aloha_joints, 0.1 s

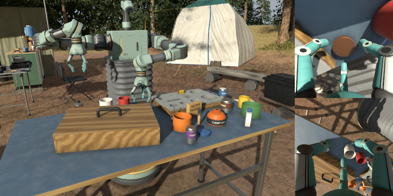R joints 107 83 -85 132 -121 132 94, 303 -385 238, 0 0 -100, 0 100 0, 60, tips 0 -38 146, 33 19 147, -33 19 147. L joints 83 8 -99 100 -129 97 -26, 420 -41 38, 0 0 -100, 0 -100 0, 79, tips 0 48 147, 41 -24 146, -41 -24 146. Torso joints 350. Base. Camera 1594 -468 462, -88 35 -32, 37 93 -2
[1.443, 0.136, -1.729, 1.741, -2.249, 1.701, -0.460, 0.56, 0.000, 0.048, 0.147, 0.041, -0.024, 0.146, -0.041, -0.024, 0.146, 1.868, 1.445, -1.482, 2.311, -2.120, 2.300, 1.637, 0.42, 0.000, -0.038, 0.146, 0.033, 0.019, 0.147, -0.033, 0.019, 0.147, 0.350, 0.000, 0.000, 0.000]

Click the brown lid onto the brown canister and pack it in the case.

[1.409, 0.133, -1.749, 1.727, -2.273, 1.676, -0.452, 0.56, 0.000, 0.048, 0.147, 0.042, -0.024, 0.146, -0.042, -0.024, 0.146, 1.867, 1.445, -1.482, 2.311, -2.120, 2.301, 1.637, 0.42, 0.000, -0.038, 0.146, 0.033, 0.019, 0.146, -0.033, 0.019, 0.146, 0.350, 0.000, 0.000, 0.000]
